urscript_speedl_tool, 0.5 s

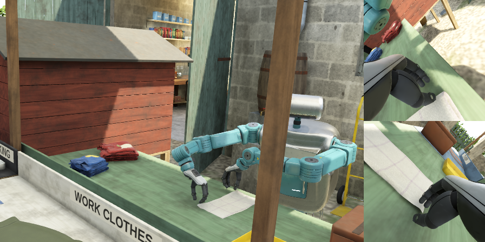R 120 686 1573, 3 100 -4, 72 -5 -70, 27, tips 15 26 124, 21 68 125, 4 68 125. L 295 686 1753, 0 100 0, 73 0 -69, 26, tips 15 -26 124, 21 -68 126, 4 -68 125. Base. Camera 718, 1 20 98, 100 -6 0

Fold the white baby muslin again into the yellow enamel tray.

speedl(in_tool([0.002, -0.003, -0.032, 0.00, 0.00, 0.00]), a=5) # right
rq_move(179) # right
set_thumb([0.000, 0.000, 0.000]) # right
set_index([0.000, 0.000, 0.000]) # right
set_middle([0.000, 0.000, 0.000]) # right
speedl(in_tool([-0.001, -0.006, -0.032, 0.00, 0.00, 0.00]), a=5) # left
rq_move(179) # left
set_thumb([0.000, 0.000, 0.000]) # left
set_index([0.000, 0.000, 0.000]) # left
set_middle([0.000, -0.003, 0.000]) # left
set_base([0.000, 0.000, 0.000])
